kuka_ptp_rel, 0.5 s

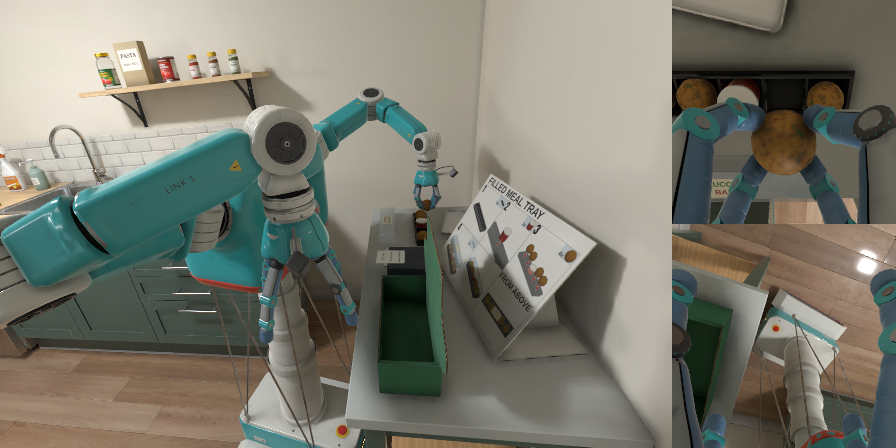R joints 72 99 -42 118 115 -105 -122, 337 -403 309, 0 0 -100, -97 25 0, 126, tips 0 -73 123, 72 0 123, 0 72 123, -72 0 123. L joints 102 87 -112 115 -79 66 7, 404 389 126, 0 0 -100, 83 -55 0, 35, tips 0 26 123, 25 0 123, 0 -23 123, -22 0 123. Torso joints 419. Base. Camera 529 -718 584, -36 83 -42, 93 35 -11

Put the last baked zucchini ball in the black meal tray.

R: PTP_REL {A1 -0.03, A2 0.01, A3 -0.01, A4 -0.03, A5 -0.01, A6 0.02, A7 -0.05}
L: PTP_REL {A1 -5.15, A2 -1.75, A3 -1.41, A4 1.68, A5 -5.24, A6 -5.69, A7 4.11}
L: GRIP(19.4)
L: SET_middle({middle_x -1.0, middle_y 0.6, middle_z -0.6})
